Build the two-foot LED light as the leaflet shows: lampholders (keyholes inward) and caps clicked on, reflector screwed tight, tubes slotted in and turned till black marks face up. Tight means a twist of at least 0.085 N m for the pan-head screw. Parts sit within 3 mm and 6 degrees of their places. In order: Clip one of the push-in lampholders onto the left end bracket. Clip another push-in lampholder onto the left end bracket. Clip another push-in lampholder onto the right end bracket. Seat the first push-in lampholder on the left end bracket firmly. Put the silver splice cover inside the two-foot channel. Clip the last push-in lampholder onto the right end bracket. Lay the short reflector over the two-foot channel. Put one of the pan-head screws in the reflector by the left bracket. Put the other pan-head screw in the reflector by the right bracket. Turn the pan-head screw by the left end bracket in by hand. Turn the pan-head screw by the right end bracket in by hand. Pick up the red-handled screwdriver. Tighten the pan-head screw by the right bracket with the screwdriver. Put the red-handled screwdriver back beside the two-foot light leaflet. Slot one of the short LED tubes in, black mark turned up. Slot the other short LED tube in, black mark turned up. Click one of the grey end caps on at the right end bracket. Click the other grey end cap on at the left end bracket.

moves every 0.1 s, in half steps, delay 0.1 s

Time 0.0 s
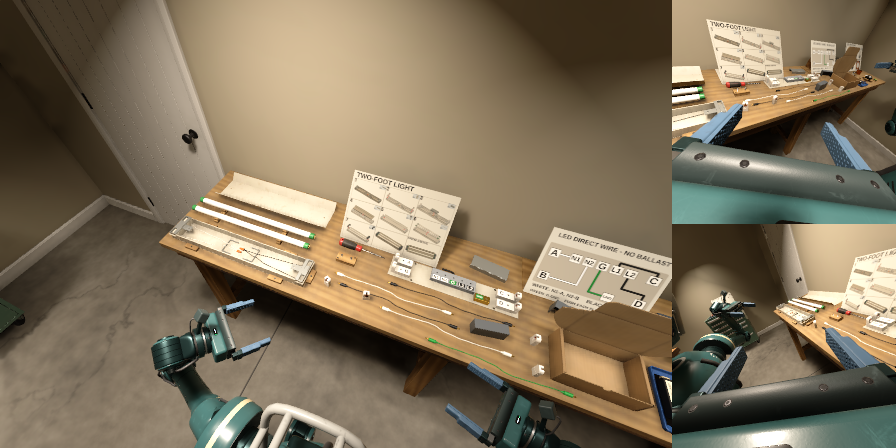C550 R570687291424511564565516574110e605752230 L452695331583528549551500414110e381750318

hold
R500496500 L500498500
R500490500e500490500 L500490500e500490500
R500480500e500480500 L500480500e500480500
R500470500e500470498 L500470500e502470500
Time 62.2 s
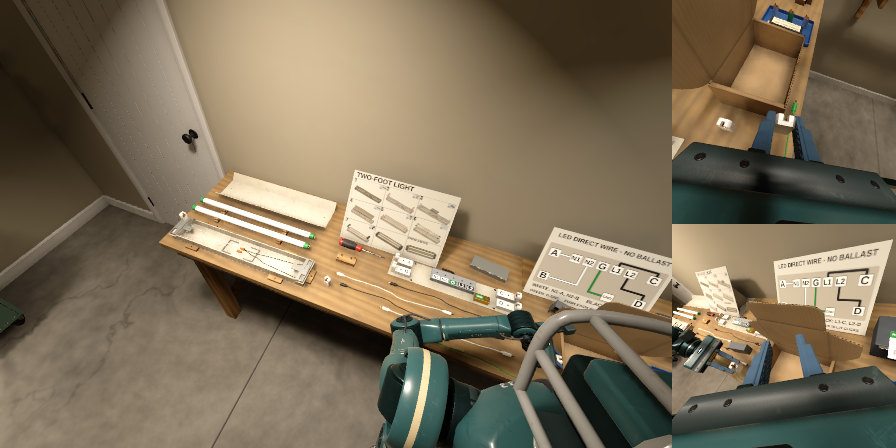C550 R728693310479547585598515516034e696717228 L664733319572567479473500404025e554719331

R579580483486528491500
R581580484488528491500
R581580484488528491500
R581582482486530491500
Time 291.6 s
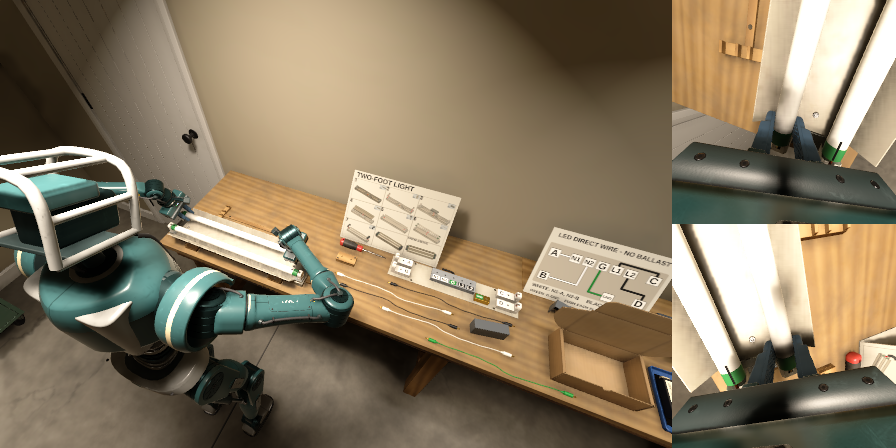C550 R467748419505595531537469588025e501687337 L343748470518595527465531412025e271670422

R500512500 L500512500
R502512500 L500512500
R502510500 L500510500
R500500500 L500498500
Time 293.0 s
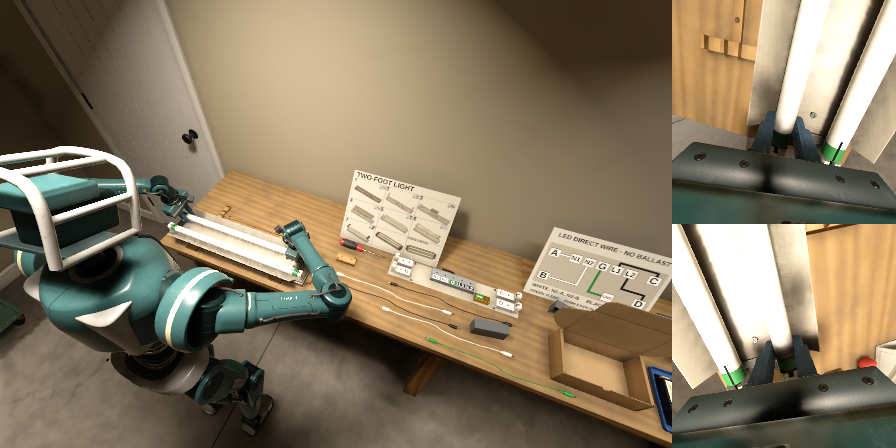C550 R467749419498599515538487592025e499687344 L343750470512599509463513408025e278671427

R500500498469500513500 L498500500469502513500
R500500498469500513500 L498500500469502515500
R500498498469500513500 L498500500469502515500
R500498498469500513500 L498500502469502515500
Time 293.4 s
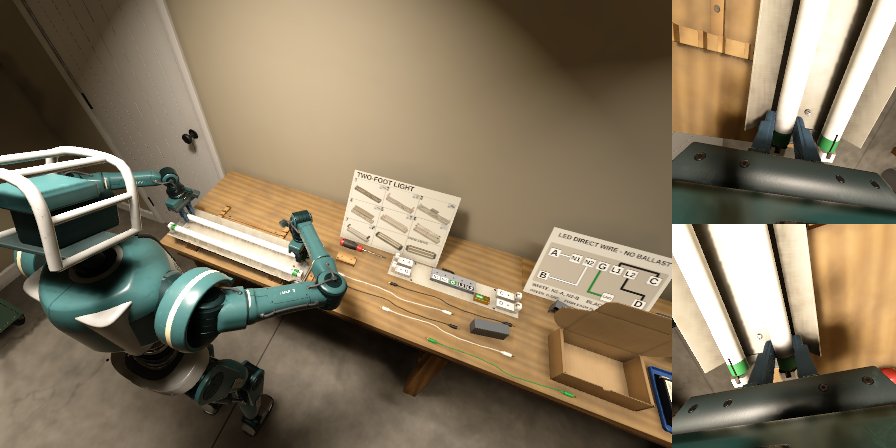C550 R467749418488599492538512592025e495688353 L342750469503599486463488408025e287672432

R500498500472500511500 L498500502469502513500
R500498500470500511500 L498500502469502513500
R500498500472500511510 L500502502473500513510
R500500500482500507506 L500502502484500509506
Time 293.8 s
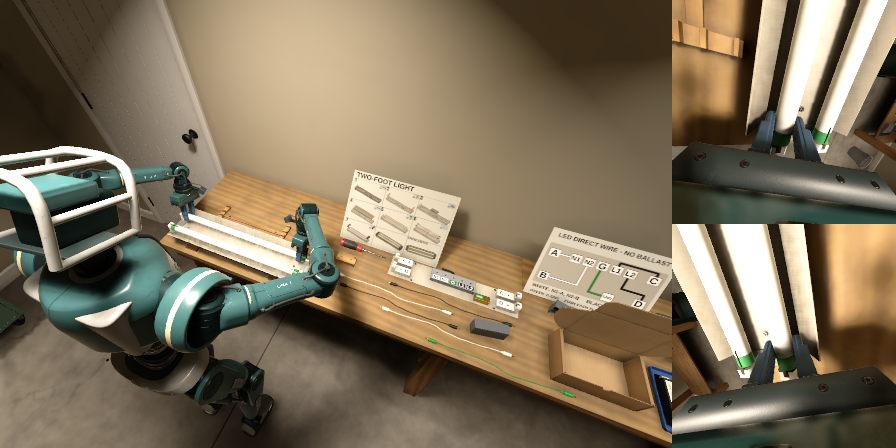C550 R466749418479593470536536586025e490689362 L342749469494593464466464413027e299674437

L500502498494502504500
hold
R500500500502500498500 L498500500502500500500
R500502502512500493500 L500502502514500495500
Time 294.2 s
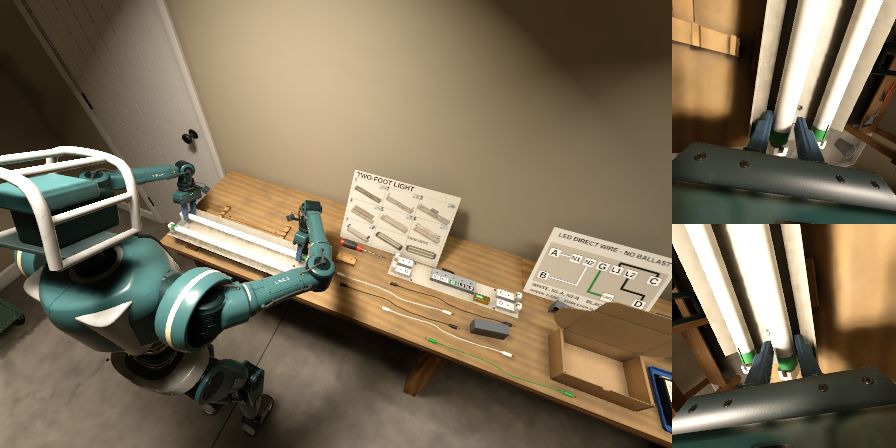C550 R466749418477591466535541585031e489689363 L342749469491591460466459415031e301675437

R502502502525500489500 L500502502527500489500
R502500502533500487500 L500500500531500487500
R502500502535502486500 L500500502533500487500
R500502502533500487500 L502500502533500487500
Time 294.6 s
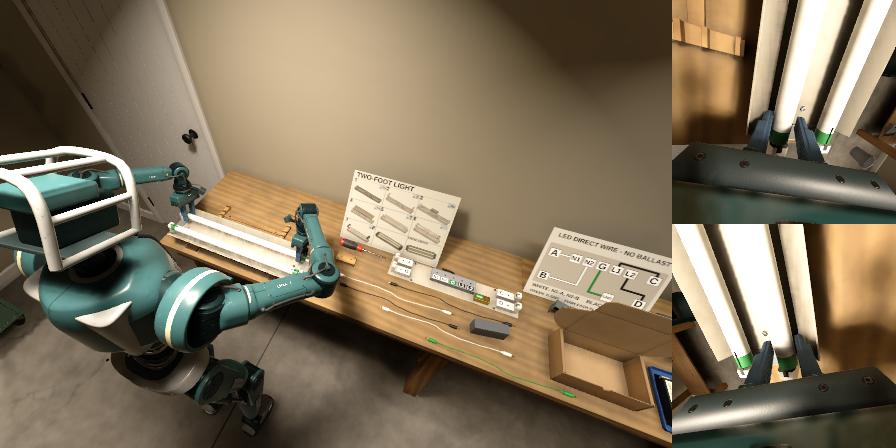C550 R467749418485597483537522590031e495688354 L342750469498597477464478409031e289672433

R500500502533500487500 L502500502533500485500
R500500502533500487500 L502500502533500485500e453488474
R502500502533500487500 L500500502533500487500
R502502502531500485500 L500500502533500487500
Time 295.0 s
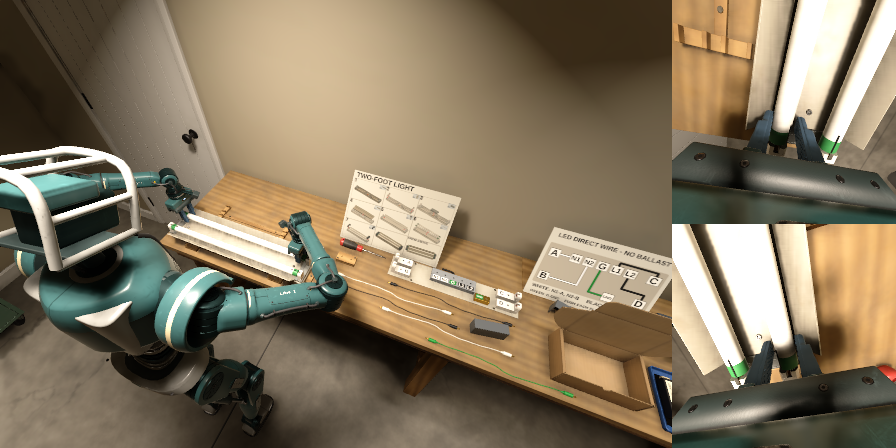C550 R467749419495600507539496592031e499687345 L343750470508600502463504407031e279670428

R502502502533500485500 L500502500531500485500
R500500502533500487500 L500502500531500487500
R502500502533500487500 L500500502533500487500
R502500502533500487500 L500500502533500487500
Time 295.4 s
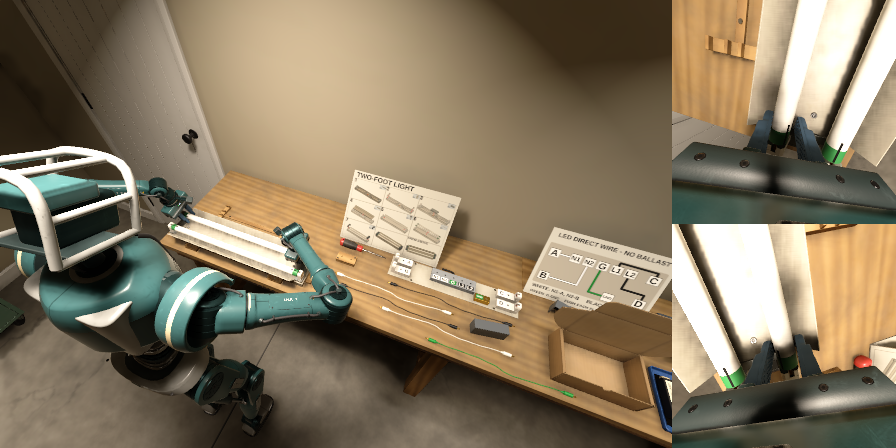C550 R467749419505595530537470588031e501688336 L343750470517595525464530411031e271671422

R500498502531500487500 L500500502529500487500
R500498500518500491500 L502500500518500491500
hold
L500500500
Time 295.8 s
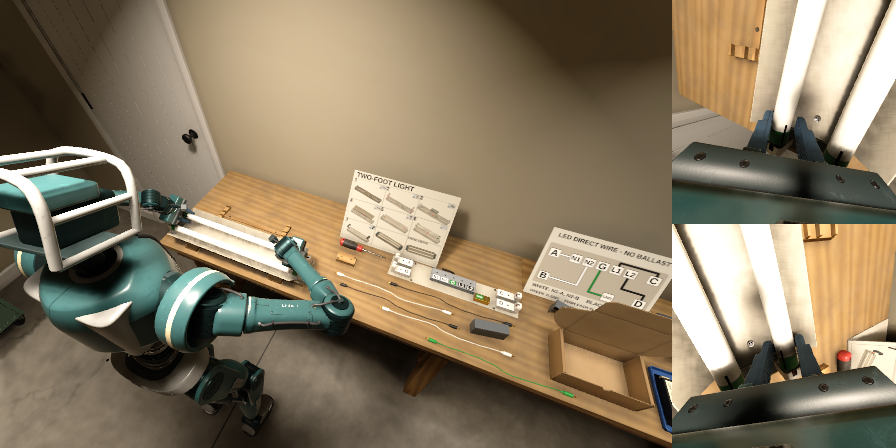C550 R467749419512588546534453581031e501688332 L343749470524588541467547418031e268672418

R500502500500500500469 L500500500500500500469
R500500500
hold
hold
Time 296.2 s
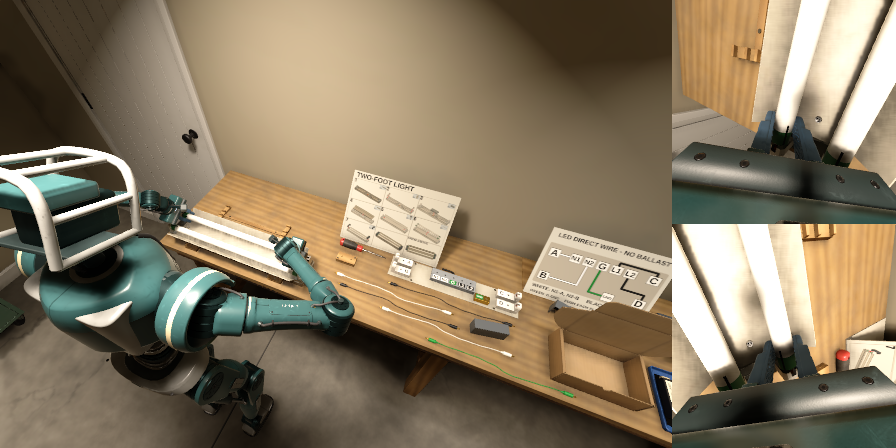C550 R467749420512588546534453581025e501688332 L343749471524588541467548419025e268672418

hold
hold
R498502498484500507500 L498502498484500507500
R498502498469500513500 L496504498469500513500
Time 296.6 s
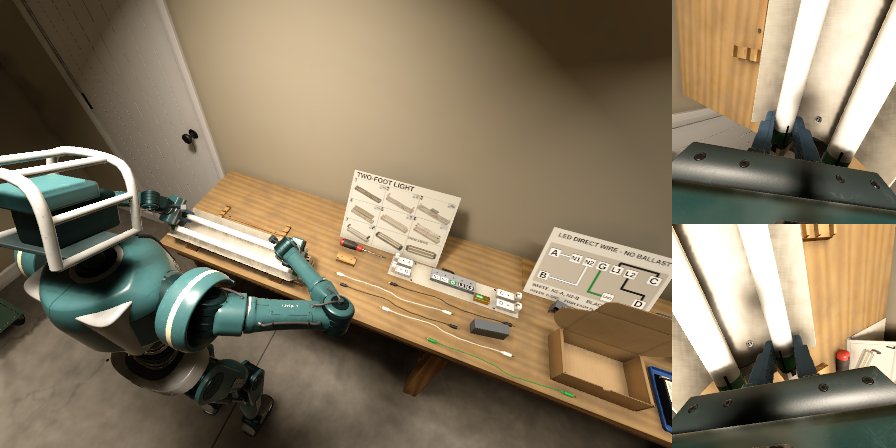C550 R467749419511588545534454582025e501688333 L343749470524588540467547418025e269671419

R498502500463500516500 L498502498463500516500
R500500498465500516500 L498502498465500516500
R498500498465500516500 L498502498465500516500
R498500498465502514500 L498502500465500516500e545494534
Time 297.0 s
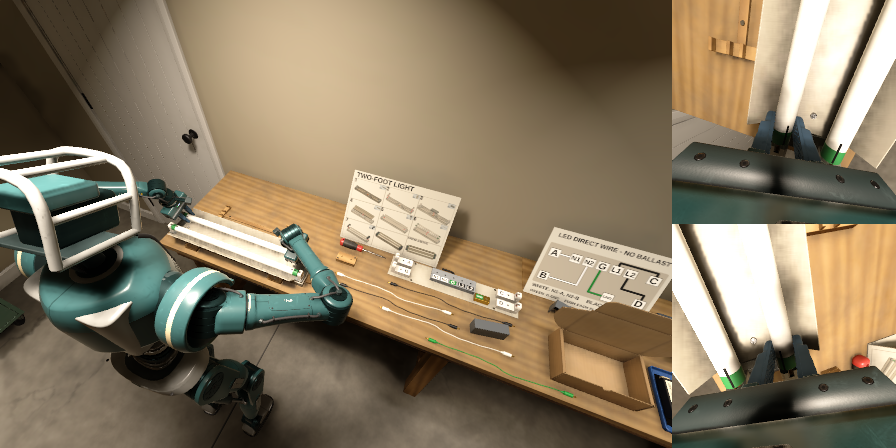C550 R467749419501598520537481591025e500687342 L343750470514598515464519409025e276671426

R498498500465502514500 L498500500463500516500
R498498500465502514500 L500500500465500516500
R500498500465502514500 L500500500465500516500
R500498500465502514500 L500500498465500516500
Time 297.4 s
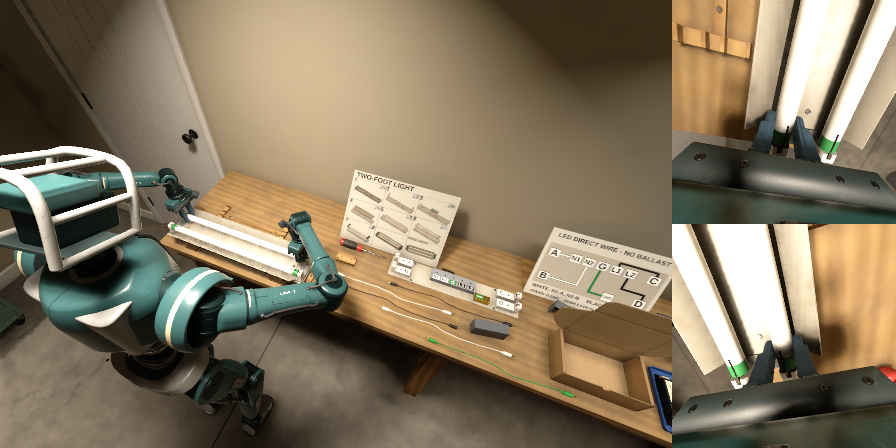C550 R466749418490599494538510592025e496688352 L342750469503599488463490407025e287671432

R500498500465502514500 L500500498465500516500
R500498500467502515500 L500500500467502515500
R500498502480500509500 L500500500480502509500
hold
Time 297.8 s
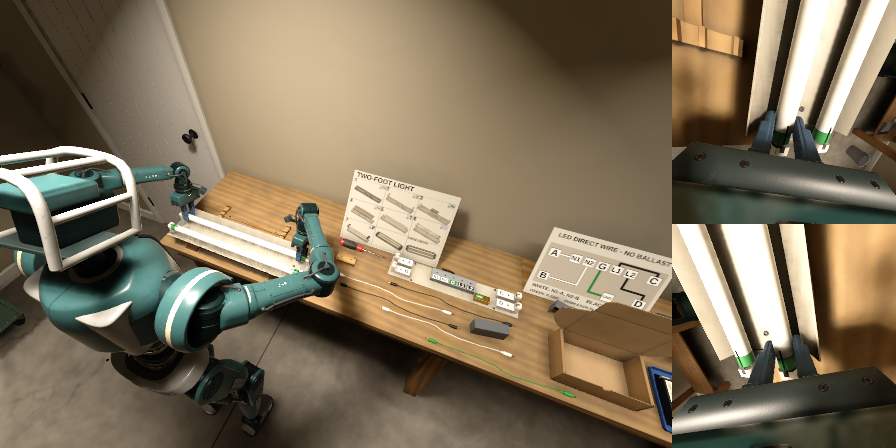C550 R466749418479593469536536586025e490688361 L342750469494593463466464413025e299674437

hold
hold
R500498502500500500510 L502500500502502500510
R500498502500500500509 L502500500502502502509
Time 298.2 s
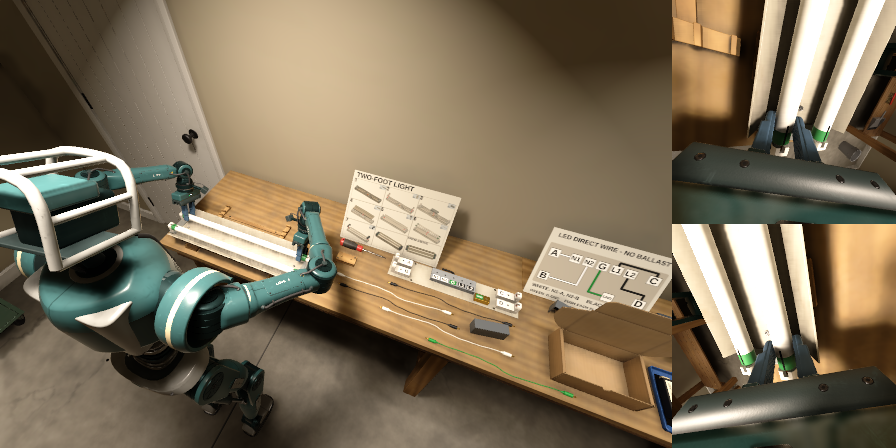C550 R466749418479593469535537586026e490688362 L342750469493593463466463414025e299674437

R500500500
L498500502500500500500
R504488504 L500486506
R509464512 L501464514
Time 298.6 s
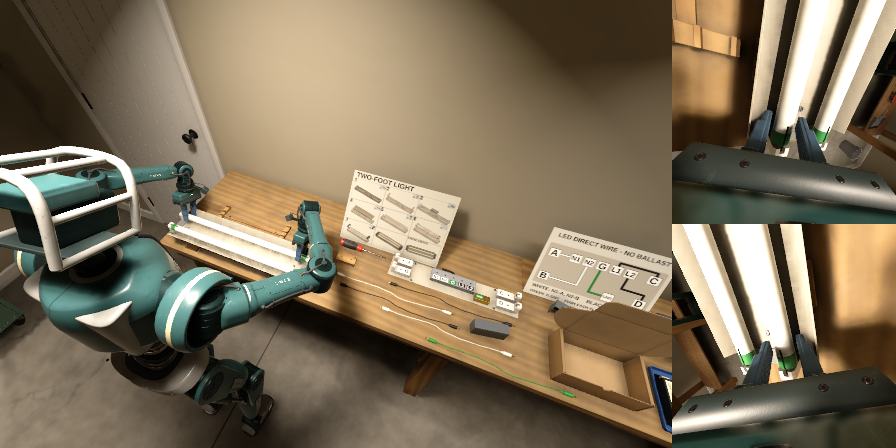C550 R466749418479593468535537586034e490688362 L342749469493593463466463414034e299673437

R511448517504508500500 L517444513500500498518
R509450512512520501500 L542434500498500492500
R508460506518530499500 L569444485499498486500
R504474502520532499500 L591470470501498480500
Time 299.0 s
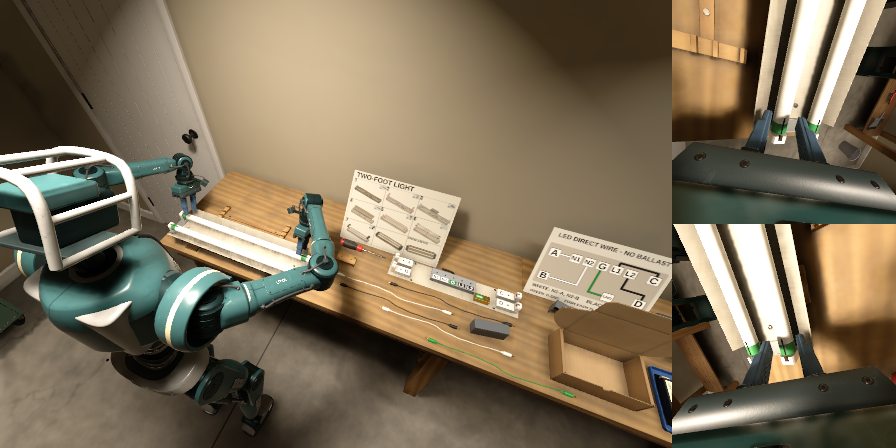C550 R468739421476594476544532584034e494684358 L348738470497593463464464414034e300669438

R500482500520532501500 L602494460499498478500e520504505
R502480500520534501500 L606500459499498478500e524506505
R504480500520534501500 L606500459501498476500e528510507
R504480500522534499500 L608500459501498476500
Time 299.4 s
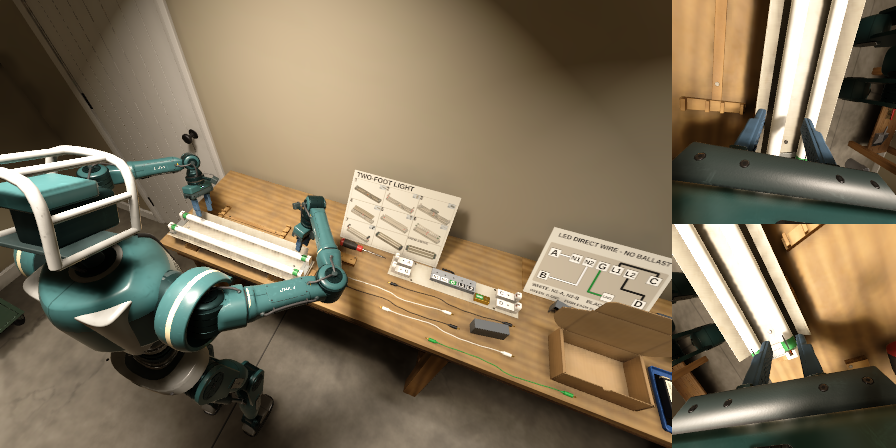C550 R469734421473596497563520575034e499683348 L370736462512592463460470413052e305670439

R504480500522534499500 L606498461499498476500
R504480500520534501500 L606498461499498476500
R504480500520534501500 L606498461501498476500
R506480500520534499500 L606498459501498476500
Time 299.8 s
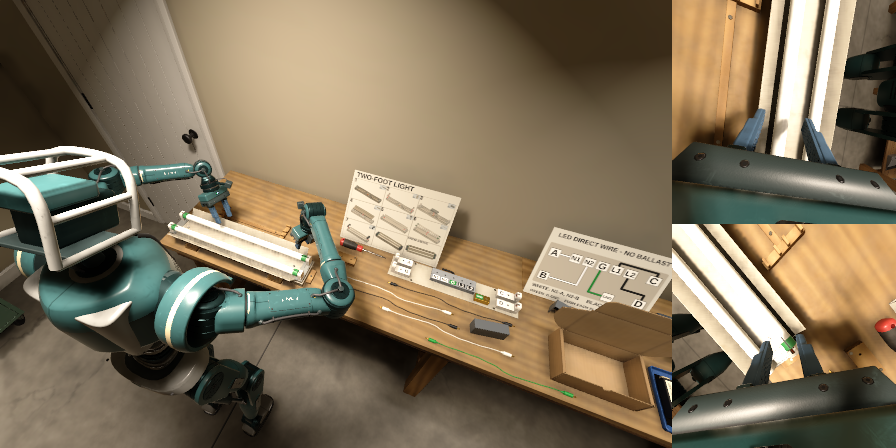C550 R470730421475595518580510559034e503682337 L393735454528589463457477413052e313674440

R506480500520534499500 L606498459501498476500
R506478500520532499500 L604498461501498476500
R506478500522532499500 L608498461501498476500e554516498
R508476498522534501500 L606498461499498476500
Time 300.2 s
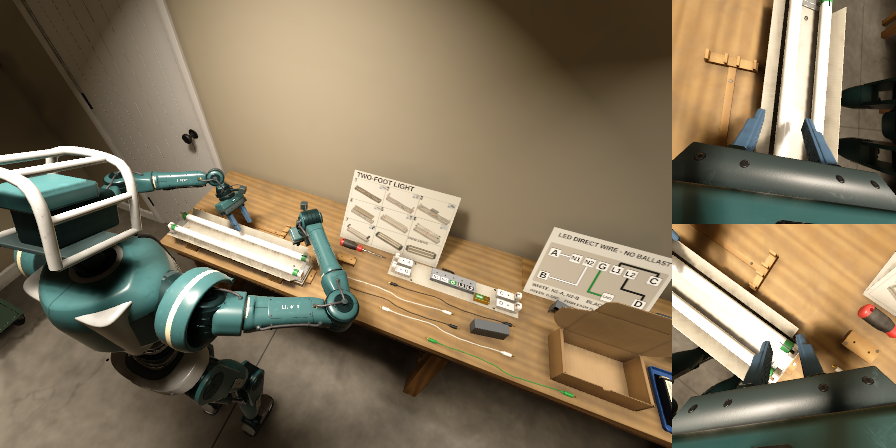C550 R471725421483591538593502538034e504680328 L416735445543583464455486412052e324679440

R508478498520534501500 L604496461501498476500
R508476498520534499500 L604496461501496476500
R506478498520534499500 L604496463501496476500
R508478496520534499500e503486476 L598496466501498478500
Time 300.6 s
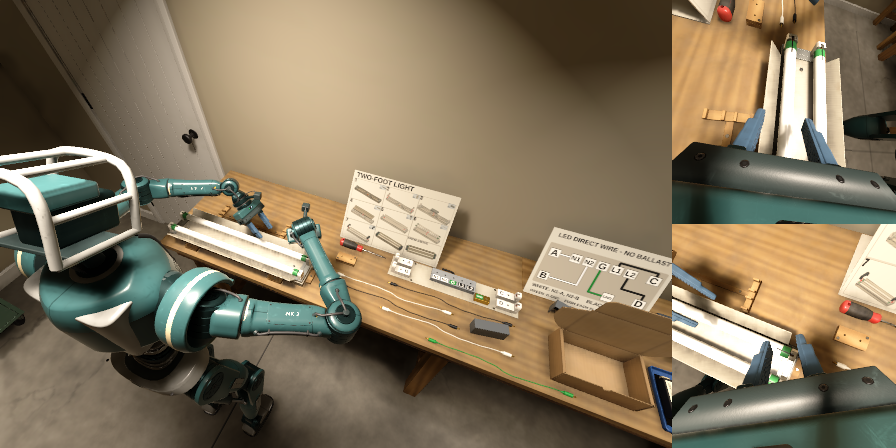C550 R473720421495584554599498513034e505678321 L438734436557574465454494411052e337684437

R508476498520534501500 L583498470501498480500
R508476498520532501500 L561498479501498486500
R508478496520532499500 L537500488500498490500
R510478496520532499500
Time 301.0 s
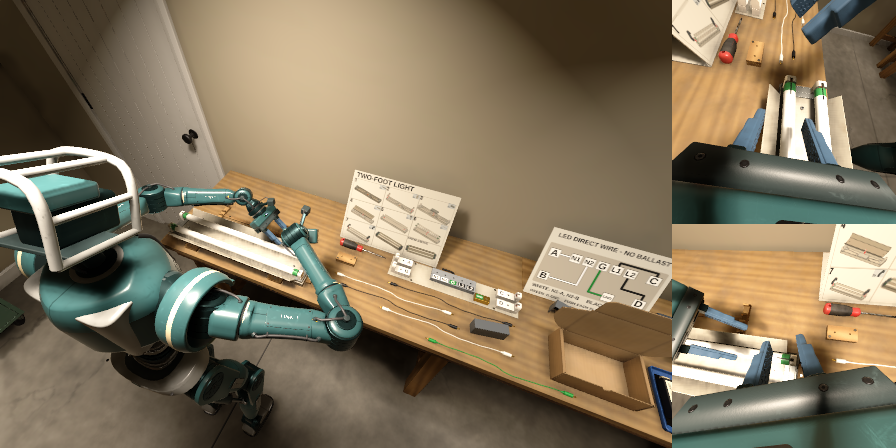C550 R474715420509575566599498489034e505676318 L454734430566567466454499411052e346688434

R508480496518528499500 L502500500
R506484496514522501500
R502490498508514500500 L500500500
hold
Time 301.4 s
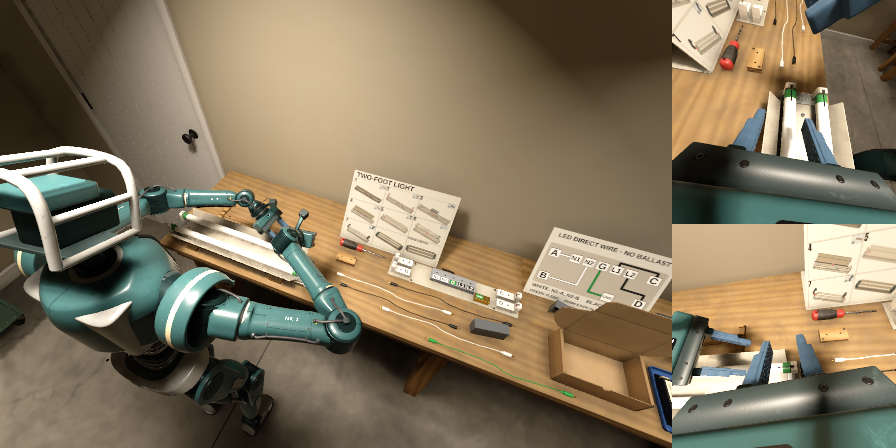C550 R476711419522567571595500470034e505678317 L455734430567566466455500411052e346688434

hold
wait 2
B500499500
B499497501
B499495501
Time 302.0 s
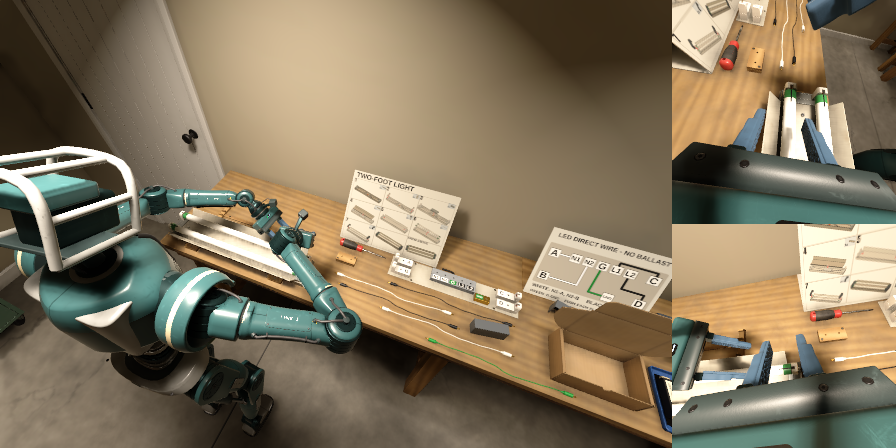C550 R476711419523566571595500469034e505678317 L455734430567566466455500411052e346688433

B499493501
B499491501
B498490502
B497489502
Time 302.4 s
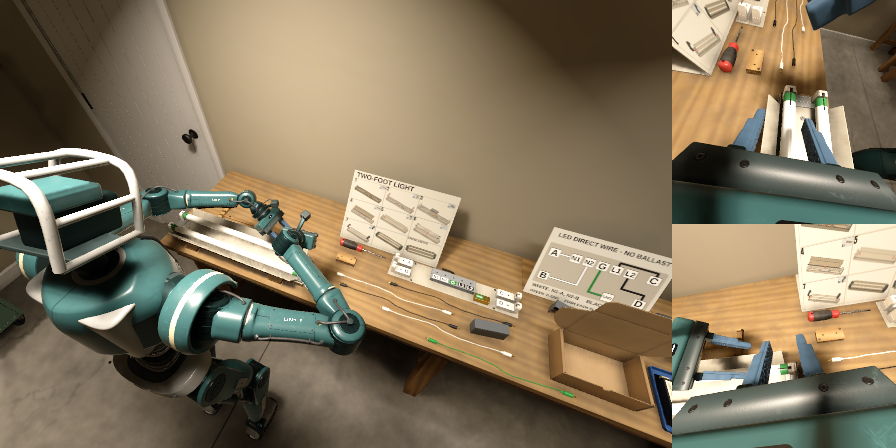C550 R478711418523566571595500469034e509678316 L458734429568566466455500411052e349688431

B497487502
B497485503
B497483503
B497482503
